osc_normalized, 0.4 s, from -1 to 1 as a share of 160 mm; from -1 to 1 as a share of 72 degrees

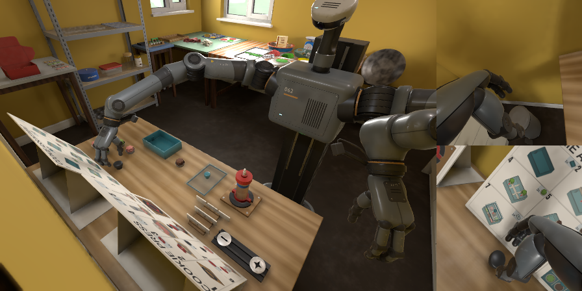R 684 -517 60, -3 1 -100, 96 27 -2, 52, tips 17 12 124, 27 81 125, 6 81 124, -13 40 67. L 500 316 222, 9 1 -100, -75 -65 -7, 69, tips 17 -4 124, 27 -89 125, 6 -89 125, -13 -40 67. Base. Camera 893 229 647, -60 -51 -62, -66 75 2

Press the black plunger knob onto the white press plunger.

[-0.012, 0.009, -0.086, 0.000, 0.000, 0.000, -0.10, 0.000, 0.000, 0.000, 0.000, 0.000, 0.000, 0.000, 0.000, 0.000, 0.000, 0.000, 0.000, 0.000, 0.000, 0.000, 0.000, 0.000, 0.000, -0.43, 0.000, 0.000, 0.000, 0.000, 0.000, 0.000, 0.000, 0.000, 0.000, 0.000, 0.000, 0.000, 0.000, 0.000, 0.000]
